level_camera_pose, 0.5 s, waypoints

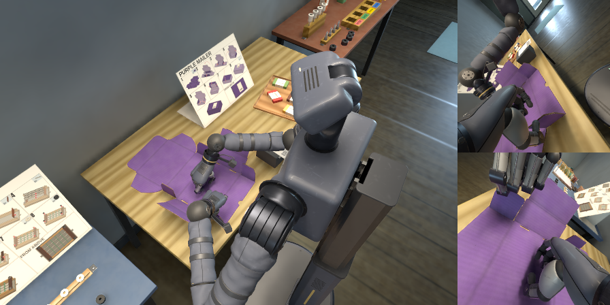R -99 1146 730, 6 100 6, -67 8 -74, 17, tips 17 25 106, 17 70 107, 7 43 74, -10 40 66, -21 39 60. L -50 1079 582, -11 98 14, -54 5 -84, 17, tips 17 -24 106, 17 -69 107, 7 -44 74, -10 -41 66, -21 -39 59. Base. Camera 1161, 0 78 63, 100 0 0
R475786432506600506433508426017t500500500i500500500m500500500r500500500l500500500 L487770396489598514446505416017t500500500i500500500m500500500r500500500l500500500 B500500500

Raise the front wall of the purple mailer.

R476789432506600506433508426017i501499500r500500499 L487774394489598514446505416011t500496500i500506500l501500499
